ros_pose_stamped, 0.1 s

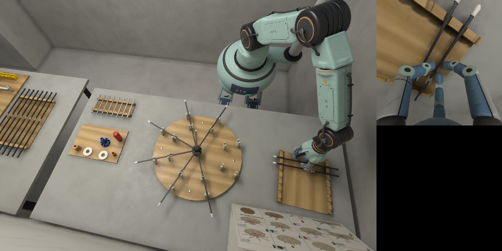R 417 267 35, 0 0 -100, -100 5 0, 19, tips 0 -18 147, 15 9 147, -15 9 147. Base. Camera 795 -116 929, -46 -14 -88, -19 98 -5
pose: {position: {x: 0.4171, y: 0.2665, z: 0.0349}, orientation: {x: -0.690, y: 0.724, z: 0.001, w: 0.002}}
gripper: {position: 0.0190}
thumb: {thumb_x: 0.0000, thumb_y: -0.0177, thumb_z: 0.1465}
index: {index_x: 0.0150, index_y: 0.0089, index_z: 0.1466}
middle: {middle_x: -0.0151, middle_y: 0.0087, middle_z: 0.1465}
base: {forward: 0.0000, left: 0.0000, turn_left: 0.000}

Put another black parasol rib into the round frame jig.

pose: {position: {x: 0.4171, y: 0.2666, z: 0.0279}, orientation: {x: -0.690, y: 0.724, z: 0.001, w: 0.003}}
gripper: {position: 0.0191}
thumb: {thumb_x: 0.0000, thumb_y: -0.0176, thumb_z: 0.1465}
index: {index_x: 0.0149, index_y: 0.0089, index_z: 0.1467}
middle: {middle_x: -0.0157, middle_y: 0.0093, middle_z: 0.1464}
base: {forward: 0.0000, left: -0.0001, turn_left: 0.000}
